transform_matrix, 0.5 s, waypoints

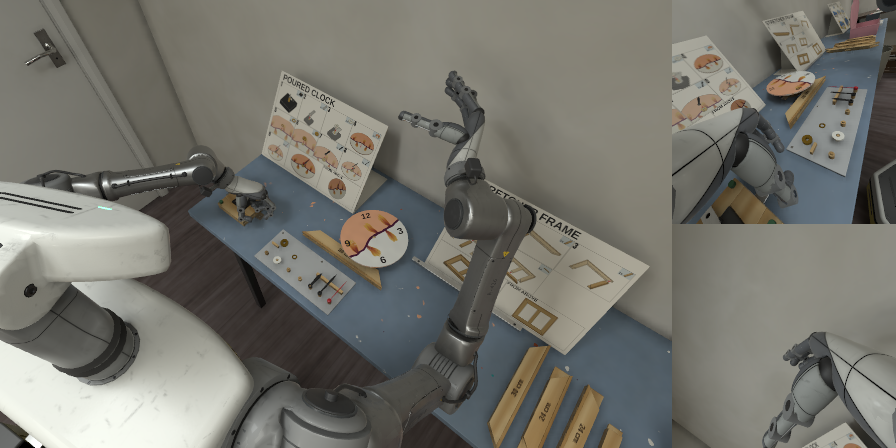R 656 -151 564, 35 92 17, 92 -37 10, 104, tips 9 -10 133, 25 112 135, 7 113 135, -11 113 131. L 537 246 68, -24 -21 -95, -64 77 -1, 18, tips 16 -27 122, 17 -75 124, 7 -47 80, -11 -44 71. Base. Camera 65 -276 1004, 50 27 -82, 47 -88 -1
right matrix: -0.157 0.923 0.351 0.656 -0.123 -0.371 0.921 -0.151 0.980 0.102 0.172 0.564; gripper: 0.104; thumb: 0.009 -0.010 0.133; index: 0.025 0.112 0.135; middle: 0.007 0.113 0.135; ring: -0.011 0.113 0.131
left matrix: -0.733 -0.638 -0.238 0.537 -0.602 0.770 -0.212 0.246 0.319 -0.012 -0.948 0.068; gripper: 0.018; thumb: 0.016 -0.027 0.122; index: 0.017 -0.075 0.124; middle: 0.007 -0.047 0.080; ring: -0.011 -0.044 0.071
base: 0.000 0.000 0.000

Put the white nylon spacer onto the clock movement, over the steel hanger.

right matrix: -0.157 0.923 0.352 0.656 -0.123 -0.372 0.920 -0.151 0.980 0.102 0.172 0.563
left matrix: -0.242 -0.967 -0.075 0.476 -0.910 0.253 -0.328 0.168 0.337 -0.011 -0.942 0.052; thumb: 0.015 -0.027 0.122; middle: 0.007 -0.047 0.079
